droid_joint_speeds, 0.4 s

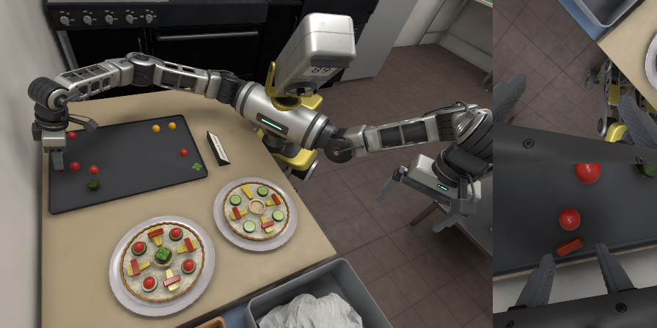R joints 111 46 -101 56 -89 92 -138, 580 -418 53, 19 -12 -97, 55 84 0, 49. L joints 11 132 14 89 134 -112 9, 292 413 235, 0 0 -100, 0 -100 0, 110. Torso joints 247. Base. Camera 772 233 675, -61 -27 -74, -54 83 14

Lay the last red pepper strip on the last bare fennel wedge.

[-0.05, 0.00, 0.01, -0.13, 0.00, -0.07, -0.29, 0.55, 0.00, 0.00, 0.00, 0.00, 0.00, 0.00, 0.00, 0.00, 0.000, 0.000, 0.000, 0.000]
